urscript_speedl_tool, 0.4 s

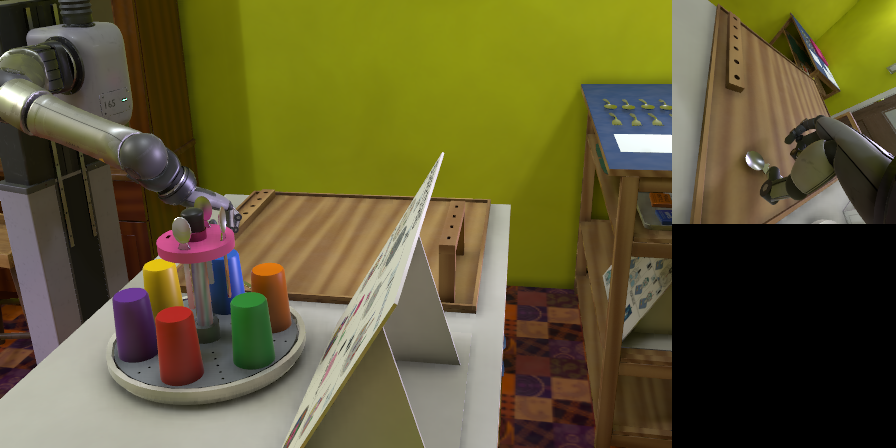R -224 477 1153, 2 100 2, 86 -3 51, 24, tips 13 14 91, 14 64 92, 5 36 62, -8 34 55. Base. Camera 1336, -2 37 93, 100 4 0

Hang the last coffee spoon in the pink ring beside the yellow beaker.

speedl(in_tool([0.000, -0.002, 0.062, 0.00, 0.01, -0.28]), a=5)
rq_move(180)
set_thumb([0.000, 0.000, 0.000])
set_index([0.000, 0.000, 0.000])
set_middle([0.000, 0.000, 0.000])
set_ring([0.000, 0.000, 0.000])
set_base([0.000, 0.000, 0.000])
